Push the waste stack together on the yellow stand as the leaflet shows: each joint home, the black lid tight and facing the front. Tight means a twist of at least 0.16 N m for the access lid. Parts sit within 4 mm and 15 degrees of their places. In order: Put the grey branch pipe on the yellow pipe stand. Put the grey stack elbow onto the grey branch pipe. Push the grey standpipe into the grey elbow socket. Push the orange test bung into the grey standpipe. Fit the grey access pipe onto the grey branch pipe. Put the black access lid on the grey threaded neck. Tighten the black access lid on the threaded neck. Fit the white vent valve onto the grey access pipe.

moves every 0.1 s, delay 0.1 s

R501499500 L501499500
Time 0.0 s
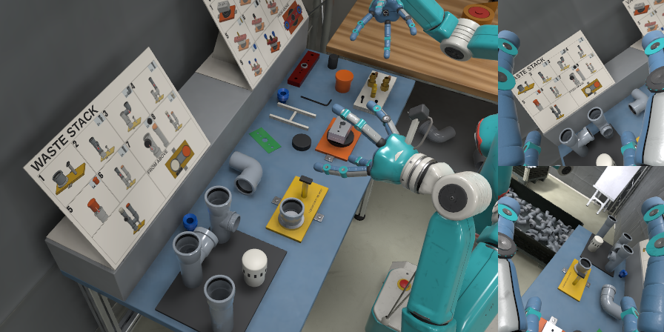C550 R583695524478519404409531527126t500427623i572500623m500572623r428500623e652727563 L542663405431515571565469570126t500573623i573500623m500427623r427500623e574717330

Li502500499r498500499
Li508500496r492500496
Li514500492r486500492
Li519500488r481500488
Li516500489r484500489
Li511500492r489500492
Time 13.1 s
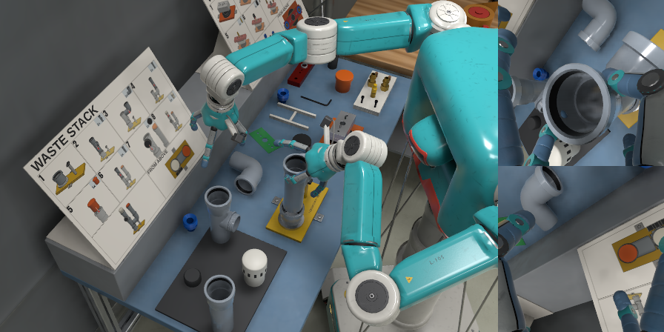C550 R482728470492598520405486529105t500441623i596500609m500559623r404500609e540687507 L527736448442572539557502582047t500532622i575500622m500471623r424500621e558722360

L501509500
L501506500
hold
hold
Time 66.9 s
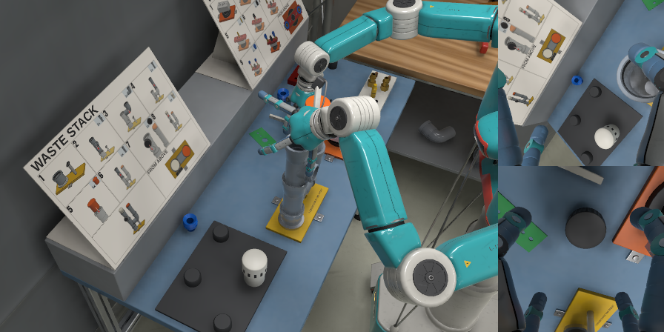C550 R539767520498600496567499426112t500437623i562500624m500562623r438500623e604704556 L518697438448571548567500574107t500561623i594500610m500440623r404500609e572697357

R501511500503484497500
R501506500502491499500
hold
R501498500500500500500
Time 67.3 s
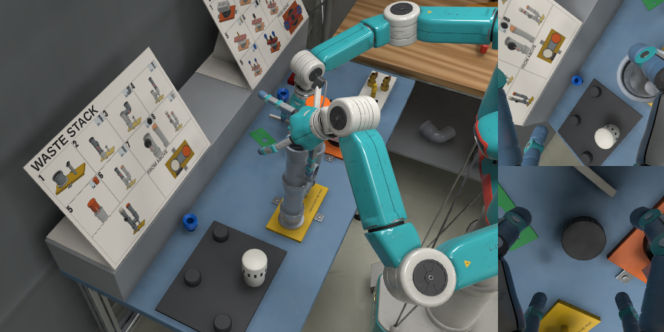C550 R539771520501600500581499441112t500437623i562500624m500562623r438500623e602706552 L518697438448571548567500574107t500561623i594500610m500440623r404500609e572697357

hold
hold
R502510498t500506500i497500500m500497500r504500500
R503521498t500514500i489500500m500489500r512500500
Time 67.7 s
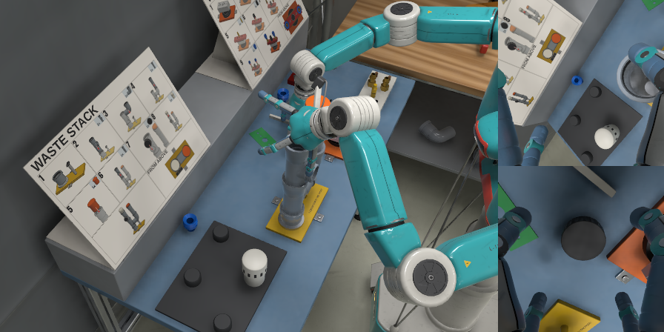C550 R539772520501600500581499441112t500438623i562500624m500562623r438500623e602706552 L518697438448571548567500574107t500561623i594500610m500440623r404500609e572697357

R503527499m500489500r512500500
R502526499i489500500m500489500r512500500
R501519499i489500500m500489500r512500500
R501511500t500502500i489500500m500489500r512500500
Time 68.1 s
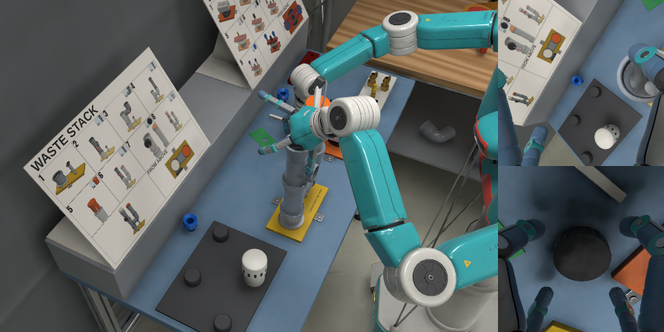C550 R540783520502600500580499441087t500451623i551500623m500551623r450500623e603711549 L518697438448571548567500574107t500561623i594500610m500440623r404500609e572697357

R501504500t500504500i489500500m500488500r512500500
Rt500506500i488500500m500488500r512500500
Rt500508500i488500500m500488500r512500500
R501500501t500511500i488500500m500488500r512500500
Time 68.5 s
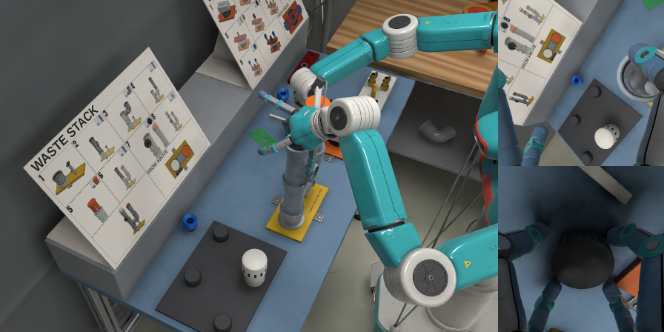C550 R540785519501600500580499441071t500456623i538500624m500539623r464500623e603713548 L518697438448571548567500574107t500561623i594500610m500440623r404500609e572697357

Rt500512500i487500500m500488500r512500500
Rt500512500i499500500m500487500r500500499
Rt500512500i500500499m500500499r499500499
Rt500505499i488500496m500490497r511500497
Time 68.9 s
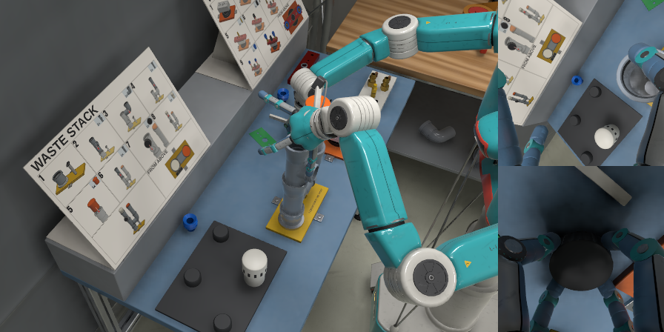C550 R540785520501600500581499441051t500467624i534500625m500531625r468500624e603713548 L518697438448571548567500574107t500561623i594500610m500440623r404500609e572697357

Rt500515494i471500489m500474489r528500489
Rt500523488i459500478m500460477r540500478
Rt500527486i457500474m500457474r542500474
Ri458500475
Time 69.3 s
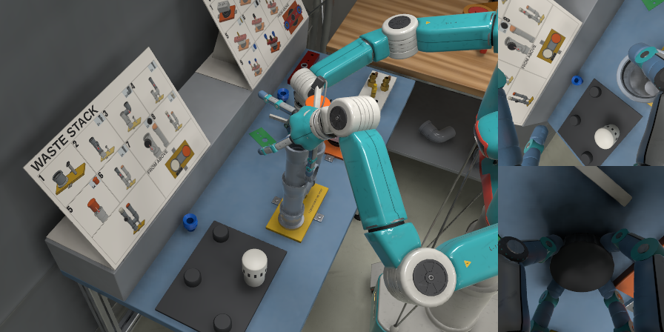C550 R540785520501600500581499441048t500470623i532500623m500531623r470500623e603713548 L518697438448571548567500574107t500561623i594500610m500440623r404500609e572697357

Ri458501475m500459475r541501475
Ri458501475r541501475
Ri458501475r541501475
R501497500
R501492500i458501475r541501475
R500485501i458501475r541501475e499490505
R500479501502499501500i458501476r541501476
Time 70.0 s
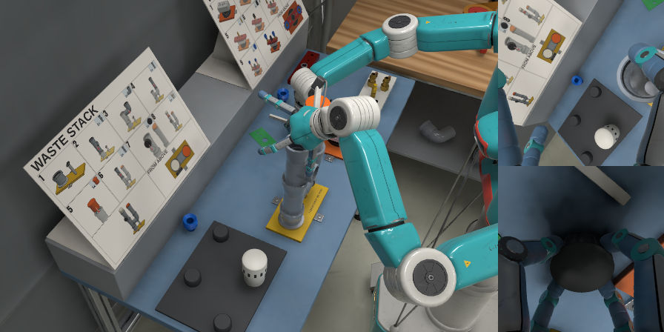C550 R540784520501600500581499441048t500470623i532500623m500531623r471500623e603713548 L518697438448571548567500574107t500561623i594500610m500440623r404500609e572697357

R501474500505497502500i458502476r541502476
R504470503510493504500i458502476r541502476
R505466506513490506500i458502476r541502476
R508465512515489506500i458502476r541502476
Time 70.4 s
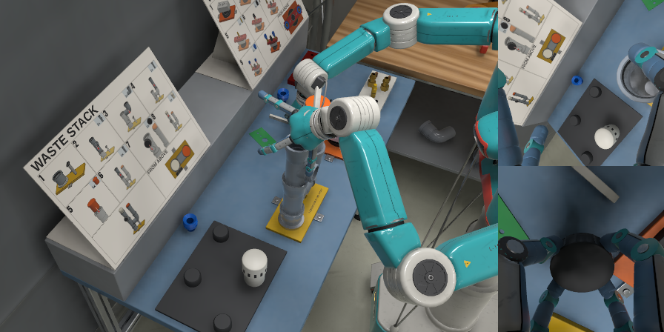C550 R540774521498600508583506445048t500470622i532500623m500531623r471500623e603706552 L518697438448571548567500574107t500561623i594500610m500440623r404500609e572697357

R510464518516489506500i458502476r541502476
R512463523517488506500i458502476r541502476
R515464526517488506500i458502476r540502476
R517465530516488507500i458503476r540503476e515471526
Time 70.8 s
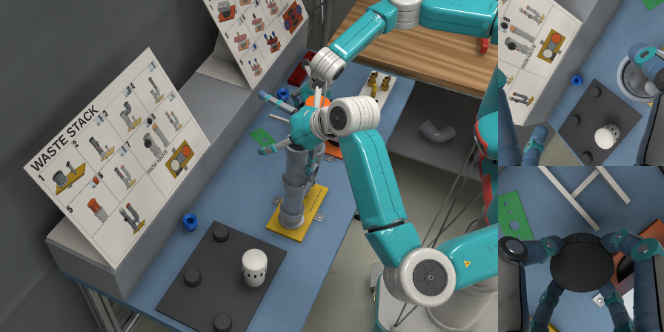C550 R543759528486595529590525464048t500470622i532500623m500531623r471500623e605695560 L518697438448571548567500574107t500561623i594500610m500440623r404500609e572697357

R517466532516488507500i458503476r541503476
R517470531516489506500i458503476r541503476
R516474529516489506500i458503476r541503476
R513481522515490505500i458503476r540503476
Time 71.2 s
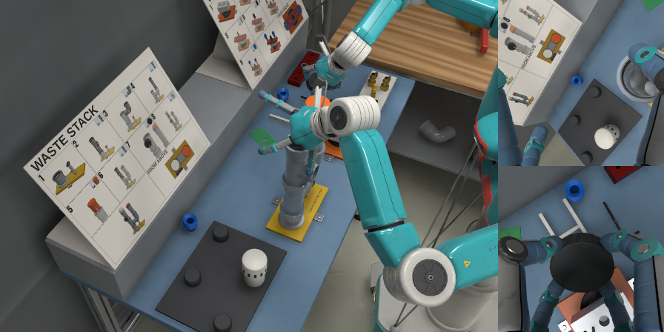C550 R550745542470583546591540488048t500470622i532500623m500531623r471500623e612684570 L518697438448571548567500574107t500561623i594500610m500440623r404500609e572697357

R509487514513491505500i458503476r540503476
R505493507510493504500i458503476r540503476
R503496503508495503500i458504476r541503476
Ri458504476r541504476
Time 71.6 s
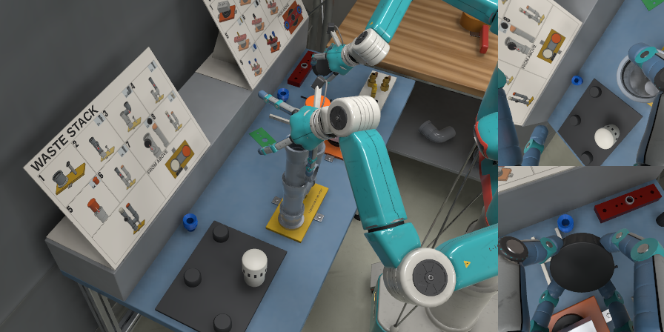C550 R554740549457571556588547508048t500470622i532500623m500531623r471500623e617680575 L518697438448571548567500574107t500561623i594500610m500440623r404500609e572697357

Ri458504476r540504476
R501499500500500500500i458504476r540504476
Rt500525488i458504476r540504476
Ri458504476r541504476 B499500501
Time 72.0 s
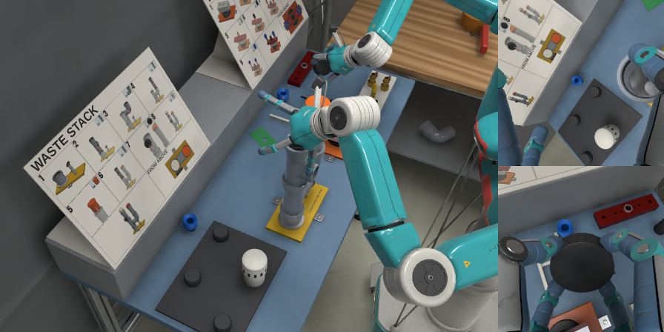C550 R554739549455568558587547512048t500470622i532500623m500531623r471500623e617680575 L518697438448571548567500574107t500561623i594500610m500440623r404500609e572697357

Ri458504476r541504476 B495500507
Ri458504476m500458474r540504476 B487500520
R502497498i458504476r540504476 L503497498 B477500535
Ri458504476r540504476 B468500548
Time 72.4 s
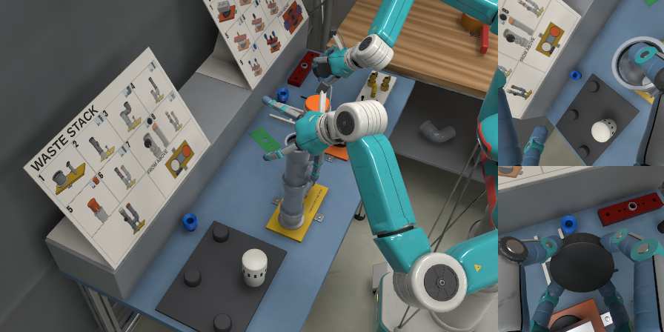C550 R554740545453568556587547515048t500470623i532500623m500531623r471500623e617680574 L521697433446571546565500576107t500561623i594500610m500440623r404500609e576697355

R502497498i458504476m500459475r541504476 L503498498 B461500562
Ri458504476r541504476 L501499499 B456501573
R500499499500499500500i458504476m500459474r540504476 L500499499 B452502581
R500499500i458504476r540504476 L501498500 B451503590
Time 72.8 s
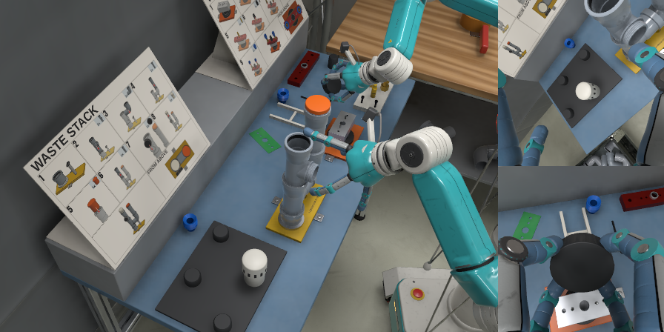C550 R559739527446568549584547527048t500470623i532500623m500531623r471500623e616680565 L543697411440571538553500585107t500561623i594500610m500440623r404500609e606697343

Ri458505476r540505476 B451503596
R500499499i458505476m500459475r541505476 L501499499 B454505595
Ri458505476r541505476 B459507588
Ri458505476r540505476 B466508581
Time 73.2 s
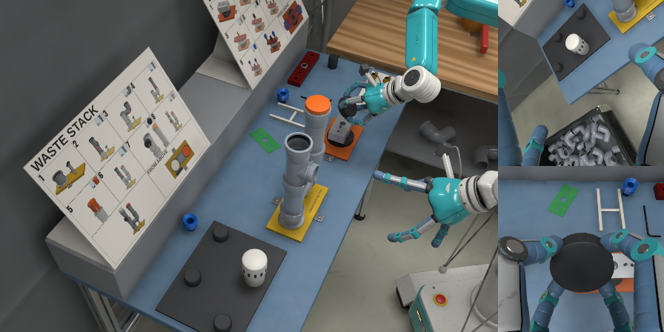C550 R568739504437568537577547543048t500470623i532500623m500531623r471500623e617680552 L574697387434570526536500593107t500561623i594500610m500440623r404500609e648697332

Rt500524488i458505476r540505476 L499499501 B474510570
R499499501i458505476r540505476 B483511557
Ri458505476r541505476 L498500501
Ri458505476m500459474r541505476
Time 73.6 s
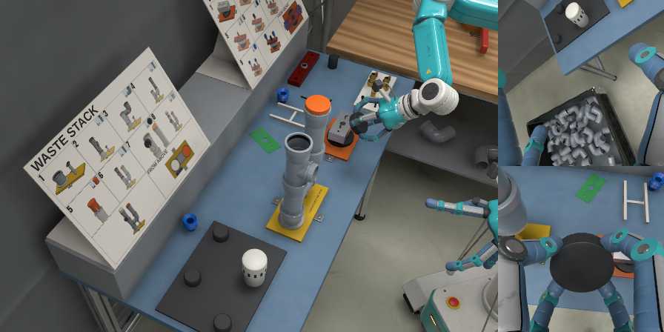C550 R572739489433568529571547552048t500470622i532500623m500531623r471500623e616680543 L592697374431570518525500597107t500561623i594500610m500440623r404500609e675697328

R499500500i458505476r540505476 L498500500
R501499504500501500500i458505476r540505476 L500498504
Ri458505476m500459475r540505476
Ri458505476r541505476
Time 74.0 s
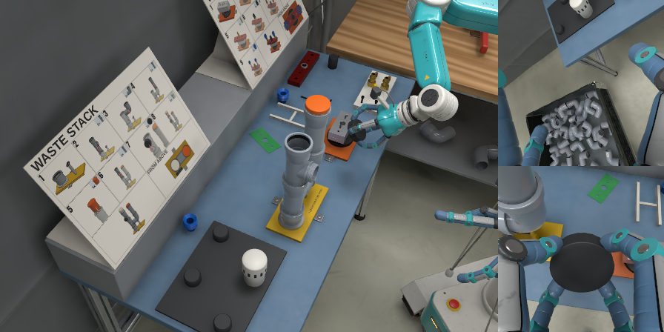C550 R570739485432568528570547554048t500470622i532500623m500531623r471500623e612680538 L594697371431570515522500598107t500561623i594500610m500440623r404500609e681697327

Rt500524489i458505476r541505476
Ri458505476r540505476
Ri458505476r540505476
Ri458506476m500459474r540505476
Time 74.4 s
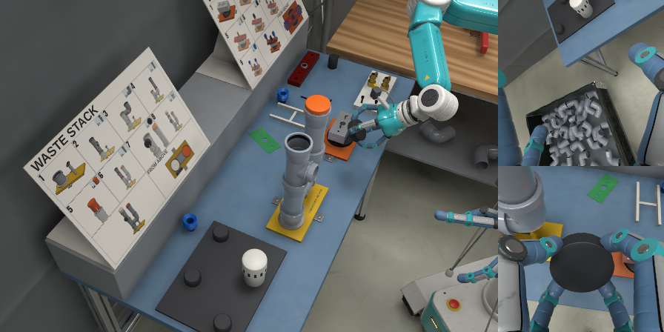C550 R570739485432568528570547554048t500470622i532500623m500531623r471500623e612680538 L594697370431571515522500598107t500561623i594500610m500440623r404500609e681697327

R500499499i458506476r541506476 B500500500
R500499495503500503500i458506476r541506476
R500500489507499505500i458506476r540506476
R497500478511499508500i459506476r540506476
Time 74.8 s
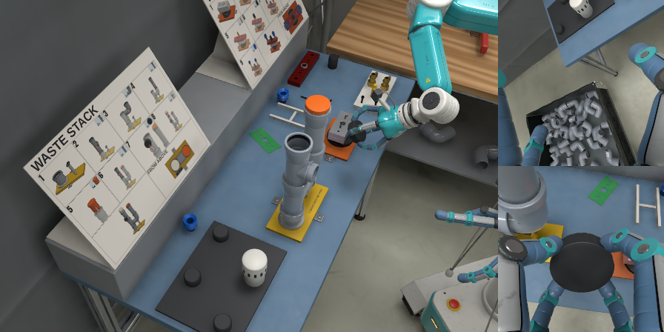C550 R570740483430565530568547556048t500470622i532500623m500531623r471500623e611680537 L594697371431571515522500598107t500561623i594500610m500440623r404500609e681697327

R495501468513498510500i458506476r540506476
R493502459514498511500i458506476r541506476
R491502455515498512500i458506476r541506476
R489501452516498512500t500523489i458506476r540506476
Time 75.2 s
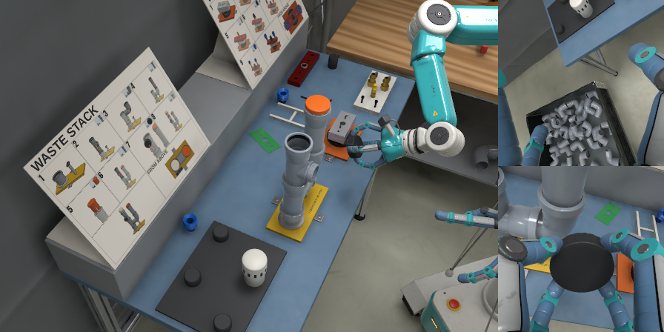C550 R566740469421548539560544566048t500470622i532500623m500531623r471500623e609684518 L594697370431571515521500598107t500561623i594500610m500440623r404500609e681697327

R488500451517498512500i459506476r540506476
R486498452516498512500i459506476r540506476
R484497455516497512500i458506476r541506476
R483495464514497511500i458506476r541506476
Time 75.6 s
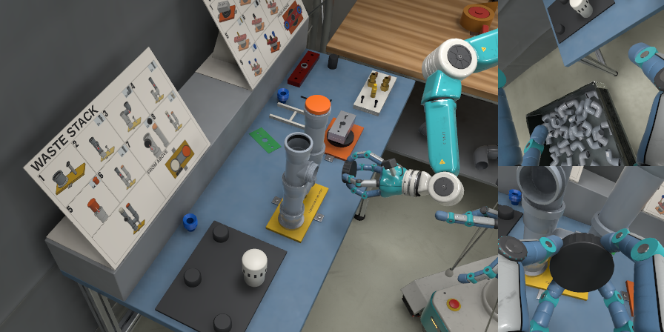C550 R560740448414523545551536578048t500470622i532500623m500531623r471500623e615691490 L594697370431571515521500598107t500561623i594500610m500440623r404500609e681697327

R485494475512498510500i459506476r540506476
R488495487510498508500i459506476r540506476
R492497495508498505500i459506476r540506476
Ri459507476r540506476
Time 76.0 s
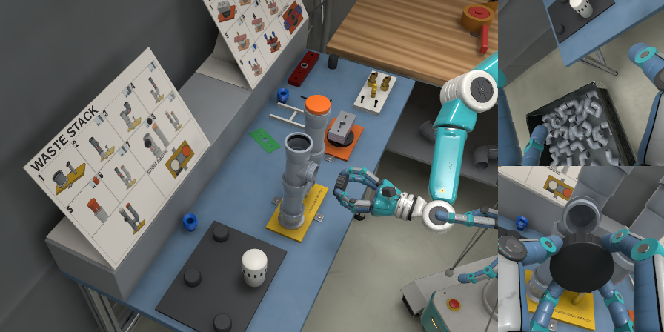C550 R554737439411503545544529585048t500470622i532500623m500531623r471500623e624700474 L594697370431571515521500598107t500561623i594500610m500440623r404500609e681697327

R499498501i459507476r541506476
Rt500523490i459507477r540506476
R500498501500500501500i459507477r540507476
R501499500i459507477r540507476
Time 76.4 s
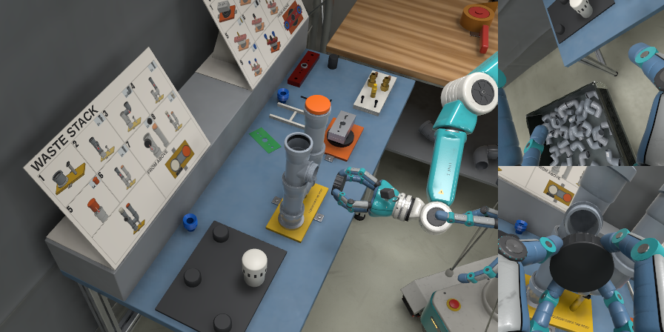C550 R553737439411501545543527586048t500470622i532500623m500531623r471500623e625701473 L594697370431571515522500598107t500561623i594500610m500440623r404500609e681697327

R501499500500500500500i458507476r540507476
R500498501t500522491i460507478m500460476r539507478
R495496502t500521491i461507479m500461477r538507479
R489494504500501500500t500520492i462507481m500462478r537507481
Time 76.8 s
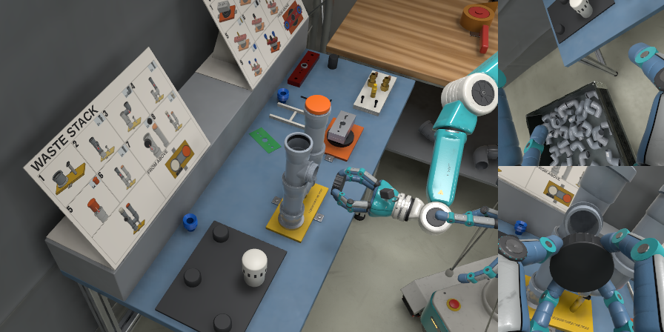C550 R553737439411501545543527586048t500469622i532500623m500531623r471500623e625701473 L594697370431571515522500598107t500561623i594500610m500440623r404500609e681697327

R482492506t500519492i463508481m500463479r536508481
R479491507500501501500i463508482r535508482
R482493507t500518493i464508482m500464480r535508482
R488496505i464508482r535508482
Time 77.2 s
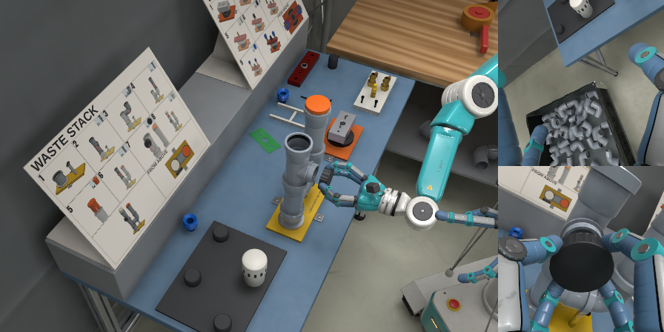C550 R545734441411500546545528585048t500469622i532500623m500531623r470500623e625702473 L594697370431571515522500598107t500561623i594500610m500440623r404500609e681697327

R492497504500500500500i464508483r534508483
R494498503499500501500i465508483r534508483
R496498502490500505500t500517493i465508483r534508483
R498497502479500511500i465508483r534508483
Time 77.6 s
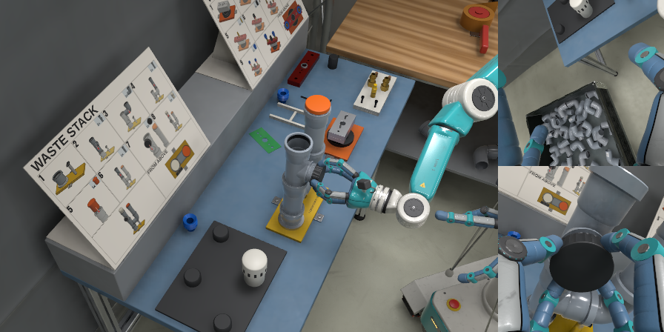C550 R541734443411500546544530585048t500469622i532500623m500531623r470500623e626704472 L594697370431571515522500598107t500561623i594500610m500440623r404500609e681697327

R499498503465500518500i465508483r534508483
R500499502455500523500i465508483r534508483
R500499501451500525500i465508483r534508483
R500499500450501526500i465508483r534508483
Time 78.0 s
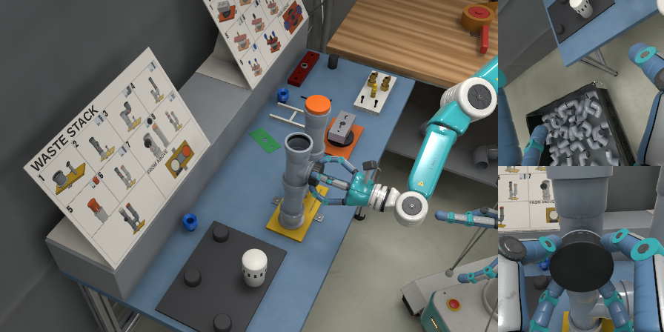C550 R540734443411501546528580554048t500469622i532500623m500530623r470500623e626705474 L594697370431571515522500598107t500561623i594500610m500440623r404500609e681697327

R500499500450501526500i465508483r534508483
R500498499450500526500i465508483m500465481r534508483
R500497501450500526500i465509484r534508483
R501497502450500526500i465509484r535508483e496498504
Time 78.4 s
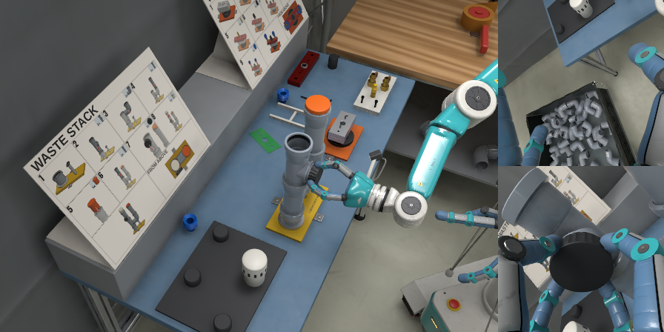C550 R540733443411500547492598484048t500469622i532500623m500530623r470500623e626707473 L594697370431571515522500598107t500561623i594500610m500440623r404500609e681697327

R501498502450500526500i465509484r534509483
R500499502450500526500t500517494i465509484r534509483
R501499502450500526500i465509483r534509483
R501499502450501526500i465509483r534509483
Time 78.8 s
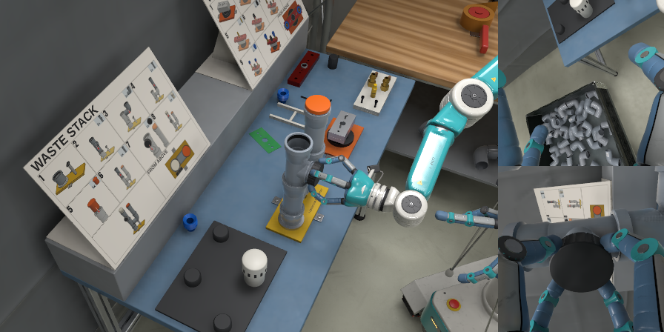C550 R540733443411500546461553425048t500469622i532500623m500530623r470500623e625708475 L594697370431571515522500598107t500561623i594500610m500440623r404500609e681697327

R500499502449501526500i465509484r534509483
R501499502449500526500i465509484r534509483
R501499502450500526500i465509483r534509483
R501500501450500526500i465509483r534509483
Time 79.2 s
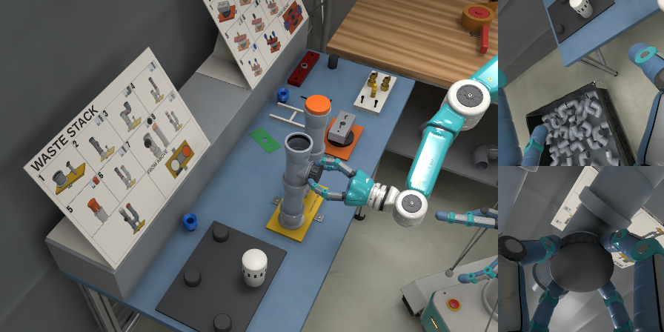C550 R540733444411500546456473415048t500469622i532500623m500531623r470500623e625710476 L594697370431571515522500598107t500561623i594500610m500440623r404500609e681697327

R501500501450500526500i465509483r534509483
R501500501450500525500i465509483r534509483
R501500501449500525500i465509483r534509483
R501500501449500526500i465509483r534509483e500502501
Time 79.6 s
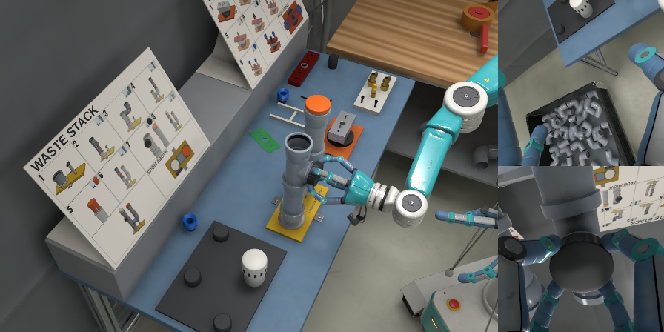C550 R540733444411500546479411460048t500469622i532500623m500530623r470500623e626712476 L594697370431571515522500598107t500561623i594500610m500440623r404500609e681697327

R501500501450500526500i465509483r534509483
R500500500450500525500i465509483r535509482
R500499500450500525500i465509483r534509482
R501499500449500526500i465509483r534509483
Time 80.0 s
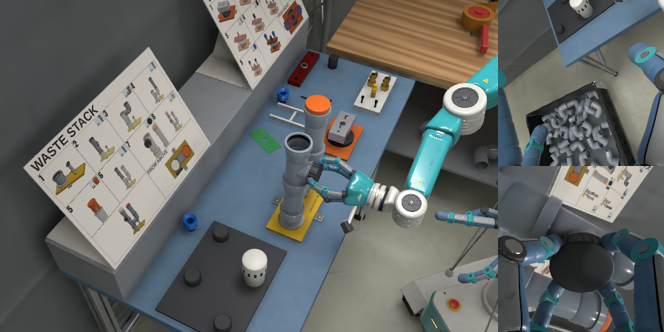C550 R540734444412500547516406531048t500469622i532500623m500530623r470500623e626713476 L594697370431571515522500598107t500561623i594500610m500440623r404500609e681697327

R501499500449500526500i465509483r534509483
R501499500453500524500i465509484r534509483
R501499500471500516500i465509483r534509482
R501499500489499506500i465509484r534509483
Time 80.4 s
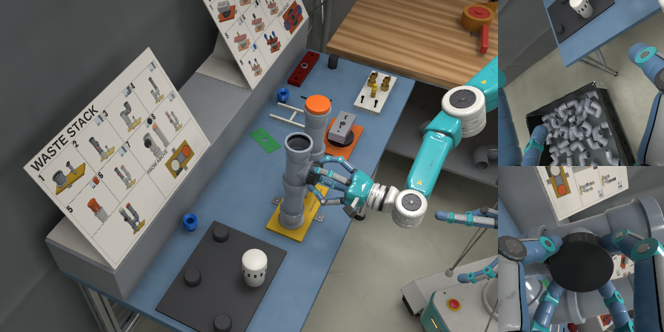C550 R540734444412500547542458580048t500469623i532500623m500530623r470500623e627715476 L594697370431571515522500598107t500561623i594500610m500440623r404500609e681697327

Ri465509484r534509483
Ri465509483r534509483
R501499500500500500500t500513496i471504489m500472488r528504488
R501499500499500500500t500505499i490503498m500490497r510503498
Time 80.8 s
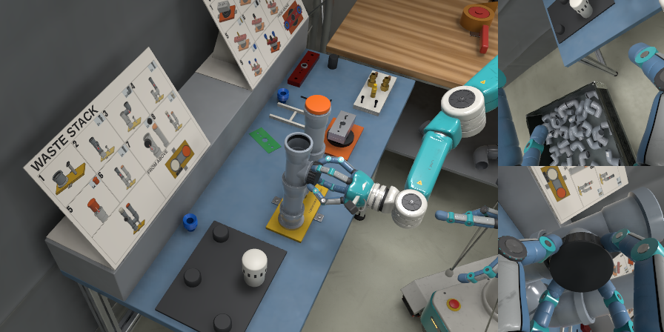C550 R540734444411500546543462582048t500469623i532500623m500530623r471500623e627715477 L594697370431571515522500598107t500561623i594500610m500440623r404500609e681697327

R501498500498500501500t500499500i501500500m500501500r499500500
R500498500498500501500t500498500i502500500m500502500r498500500
R500498501500500500500t500497500i503500500m500503500r497500500
R501498501510499494500t500496500i503500500m500503500r497500500
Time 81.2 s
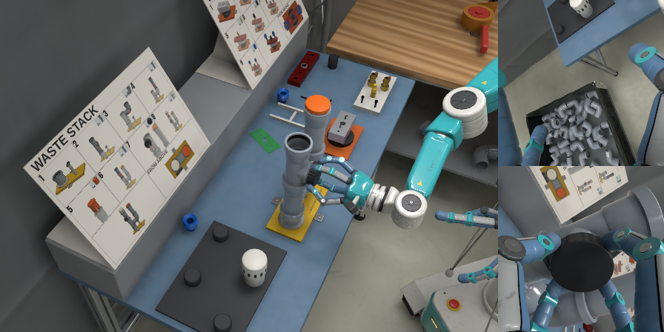C550 R540734444412500547544464583053t500466623i534500624m500533623r468500624e628715476 L594697370431571515522500598107t500561623i594500610m500440623r404500609e681697327

R501499501523499488500t500491500i509500499m500510500r488500499
R501499500536500482500t500493500i507500499m500508500r490500499
R501498499545500477500
R501498500548499475500r497500500
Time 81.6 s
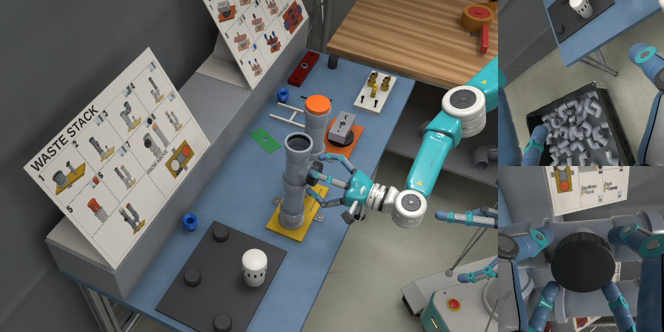C550 R540734444411500547532427561068t500459623i541500623m500541623r459500623e627715476 L594697370431571515522500598107t500561623i594500610m500440623r404500609e681697327

R500498501548499475500
R501498501548500475500
R502497499548500475500
R501498500548500475500r501500500
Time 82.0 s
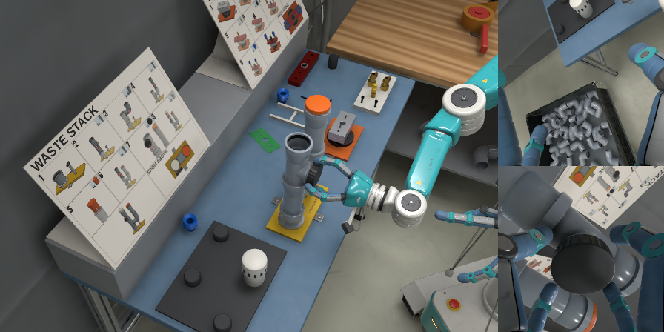C550 R540734444411500546498400496070t500458623i542500623m500542623r457500623e626714476 L594697370431571515522500598107t500561623i594500610m500440623r404500609e681697327

R501499501548500475500
R501499500549500475500
R501498500549499475500e497493499
R501498500548499475500
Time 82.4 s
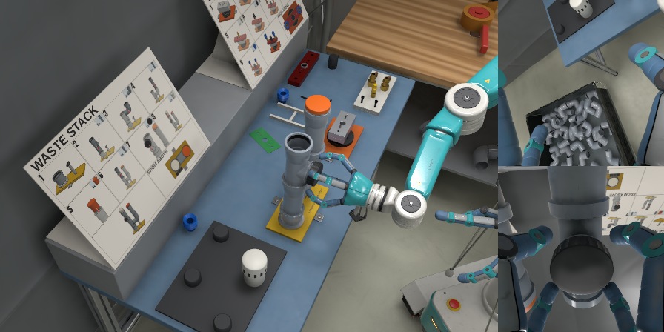C550 R540734443411500546465434433070t500458623i542500623m500542623r458500623e627712476 L594697370431571515522500598107t500561623i594500610m500440623r404500609e681697327

R501498501548500475500
R501498501548500475500
R501498500548500475500
R501499501549500475500
